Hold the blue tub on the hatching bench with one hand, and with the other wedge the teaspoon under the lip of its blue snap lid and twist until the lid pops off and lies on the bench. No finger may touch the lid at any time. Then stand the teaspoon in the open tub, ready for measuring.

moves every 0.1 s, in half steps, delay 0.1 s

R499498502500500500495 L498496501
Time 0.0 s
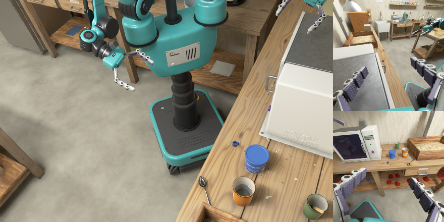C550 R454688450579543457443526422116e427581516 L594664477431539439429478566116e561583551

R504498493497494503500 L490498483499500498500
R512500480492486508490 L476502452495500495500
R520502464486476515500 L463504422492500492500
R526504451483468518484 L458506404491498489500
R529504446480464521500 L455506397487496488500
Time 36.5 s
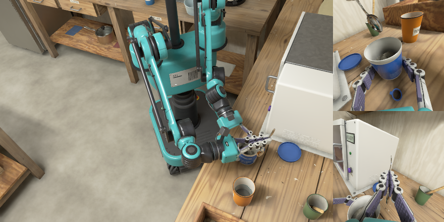C550 R556711385598507520520500402001e466665464 L546747395537546419409501459072e525641502

R463520567499500512500
R470546548499500512500
R481568526499500512500
R490576508
R492570500498498506500
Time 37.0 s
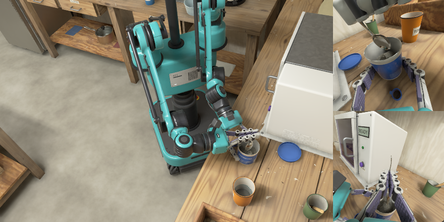C550 R550719395597514519519500402001e464656468 L546747395537546419409501459072e525641502

R492556500
R494540500
R496524501
hold
hold
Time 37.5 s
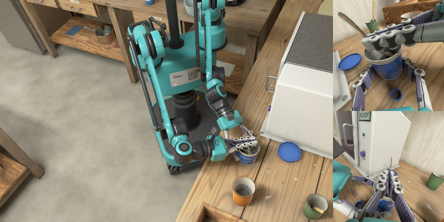C550 R549729395597516520520500402001e464663464 L546747395537546419409501459072e525641502

hold
hold
R501496502500500500510
hold
hold
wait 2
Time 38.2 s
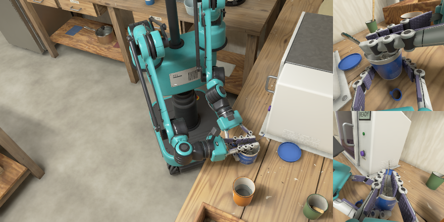C550 R549729395597516520520500402016e464663464 L546747395537546419409501459072e525641502

hold
R490494499500500500503
R470486496
R444474491500500500506 L499496502500500500528
R419462486
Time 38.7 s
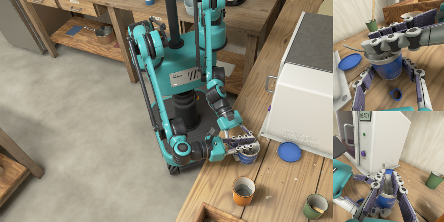C550 R545728394597516520520500402025e462661464 L546747395537546419409501459072e525641502

R407452483500500500505
R401446482
R409448484
R421454487
R442464491 L497492512
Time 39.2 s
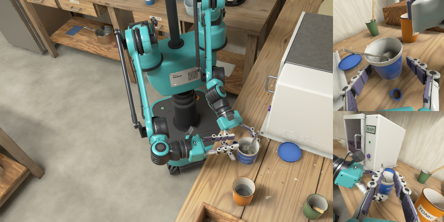C550 R526719390597516520520500402030e453656466 L545747395537546419409501459100e525641502

R466478495 L490482528
L481466547
R497494503 L476446560
L476430560
L478420552
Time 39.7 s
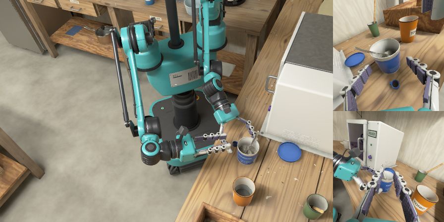C550 R522716389597516520520501402030e451655466 L542742402537546419409501459100e523637506

L483420539
L488426530
L492444521
L496464514
hold
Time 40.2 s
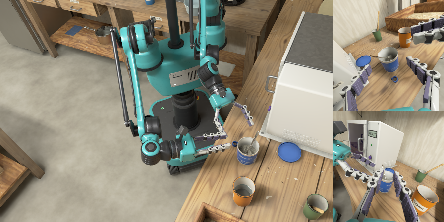C550 R522716389597516520520501402030e451655466 L539728409537546419409501459100e523625522

hold
hold
hold
hold
hold
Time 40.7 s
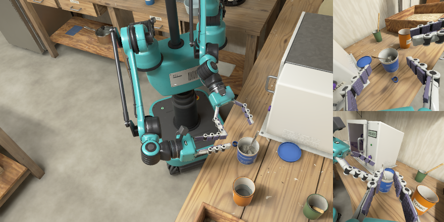C550 R522716389597516520520501402030e451655466 L539727409537546419409501459100e523624524

hold
hold
hold
hold
hold
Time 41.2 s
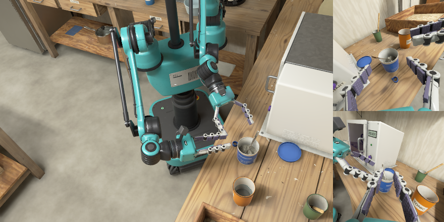C550 R522716389597516520520501402030e451655466 L539727409537546419409501459100e523624524

done
